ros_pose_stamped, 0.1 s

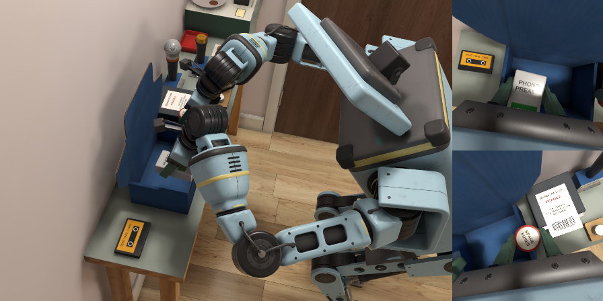R 640 0 122, 43 -6 -90, -16 -99 -1, 49. L 642 183 122, 44 -3 -90, -7 -100 0, 56. Base. Camera 426 944 1093, 7 -65 -76, -98 -19 7
right_pose: {position: {x: 0.6400, y: -0.0004, z: 0.1219}, orientation: {x: 0.972, y: -0.080, z: 0.220, w: 0.015}}
right_gripper: {position: 0.0487}
left_pose: {position: {x: 0.6421, y: 0.1835, z: 0.1221}, orientation: {x: 0.974, y: -0.037, z: 0.225, w: 0.008}}
left_gripper: {position: 0.0560}
base: {forward: 0.0000, left: 0.0000, turn_left: 0.000}

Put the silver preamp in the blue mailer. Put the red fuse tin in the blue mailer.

right_pose: {position: {x: 0.6400, y: -0.0006, z: 0.1223}, orientation: {x: 0.972, y: -0.080, z: 0.220, w: 0.015}}
right_gripper: {position: 0.0461}
left_pose: {position: {x: 0.6449, y: 0.1743, z: 0.1221}, orientation: {x: 0.974, y: 0.006, z: 0.225, w: -0.002}}
left_gripper: {position: 0.0513}
base: {forward: 0.0001, left: -0.0002, turn_left: 0.000}
